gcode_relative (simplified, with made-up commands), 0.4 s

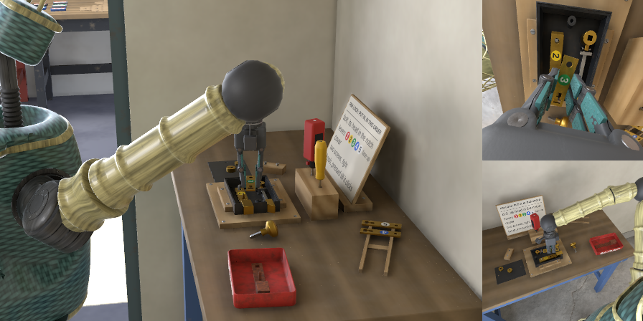R 612 -132 92, 1 -1 -100, 84 -54 1, 24. Base. Camera -382 -1690 852, 49 79 -36, 85 -53 0

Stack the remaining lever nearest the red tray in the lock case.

G91 G1 X-4.7 Y32.3 Z-22.2 A0.1 B-0.2 C8.7 S17.8
